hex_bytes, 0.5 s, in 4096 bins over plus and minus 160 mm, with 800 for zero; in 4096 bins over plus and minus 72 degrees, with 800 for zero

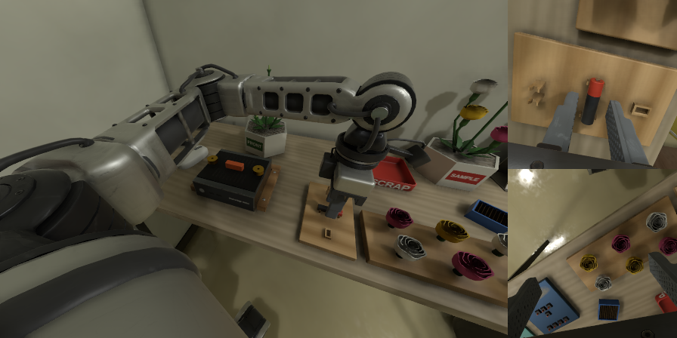R 346 97 41, 0 100 0, -77 0 64, 110. L 162 282 219, 0 100 0, -36 0 -93, 30. Base. Head 40 40. Camera 1120, 0 64 76, 100 0 0

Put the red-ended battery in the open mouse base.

800800800800800800000800802842800800800FFF800800800800800
